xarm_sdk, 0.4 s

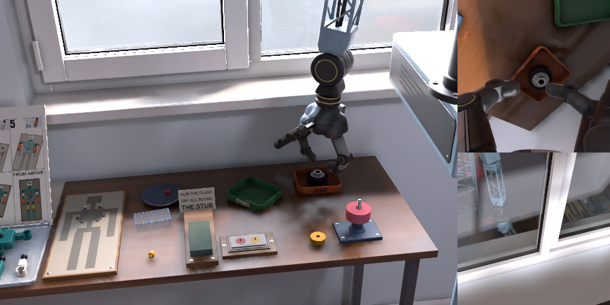R 598 267 78, 6 5 -100, 75 66 8, 40, tips 0 -34 158, 30 125 157, 0 29 160, -30 125 156. Camera -672 470 824, 87 2 -48, 0 -100 -4
arm.set_servo_cartesian([598.0, 267.1, 78.1, 175.6, -0.2, 131.3])
arm.set_gripper_position(222)
arm.move_thumb(0.0, -33.9, 158.4)
arm.move_index(30.3, 125.2, 156.6)
arm.move_middle(0.0, 29.1, 159.6)
arm.move_ring(-30.3, 125.1, 156.4)

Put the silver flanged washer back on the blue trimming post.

arm.set_servo_cartesian([622.0, 274.1, 66.4, 179.4, -0.4, 142.5])
arm.set_gripper_position(214)
arm.move_thumb(0.0, -31.9, 158.4)
arm.move_index(30.3, 125.4, 156.9)
arm.move_middle(0.0, 28.6, 160.1)
arm.move_ring(-30.3, 125.5, 156.9)
